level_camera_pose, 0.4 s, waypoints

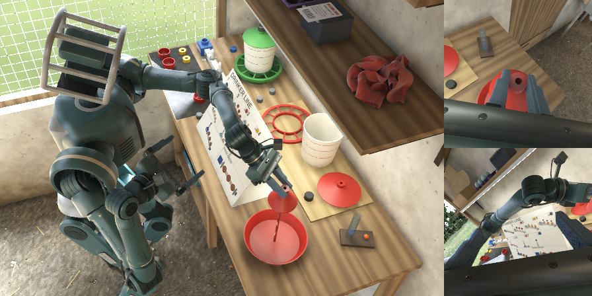R -84 901 773, 65 7 76, 67 42 -61, 110. L 197 1054 787, 66 65 -38, -50 0 -87, 25. Base. Camera 1346, 1 75 67, 100 -2 0
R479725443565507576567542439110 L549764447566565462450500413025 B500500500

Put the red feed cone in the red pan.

L549800446566565462450500413014
